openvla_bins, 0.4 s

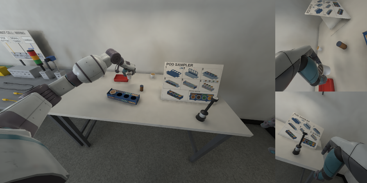R 535 184 368, 2 46 89, 28 -86 43, 49, tips 22 11 153, 22 105 155, 9 54 93. L -79 -157 841, -13 40 90, -94 24 -24, 26, tips 22 -25 154, 22 -89 155, 9 -54 89. Base. Head 30 40. Camera 545, 0 -77 -64

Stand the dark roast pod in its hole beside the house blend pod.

128 128 128 128 128 128 105 128 128 128 128 128 128 128 128 128 100 172 75 128 128 128 52 128 128 128 128 128 128 128 128 128 128 128 128 128 128
